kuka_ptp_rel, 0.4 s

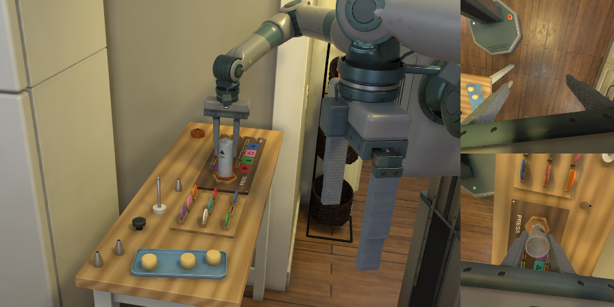R joints 72 82 -95 127 -106 74 -27, 400 -448 904, 0 0 -100, 96 -27 0, 43. L joints 5 107 17 131 -62 94 -136, 352 434 1214, 0 0 -100, 0 100 0, 128. Torso joints 780. Base. Camera 564 932 1548, -12 -90 -42, -99 11 3

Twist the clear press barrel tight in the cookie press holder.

R: PTP_REL {A1 -0.06, A2 -0.01, A3 -0.14, A4 -0.10, A5 -0.09, A6 -0.19, A7 46.64}
R: GRIP(33.4)
L: PTP_REL {A1 0.00, A2 -0.10, A3 -0.08, A4 0.07, A5 -0.12, A6 -0.02, A7 0.04}
SET_torso({t1 0.9})
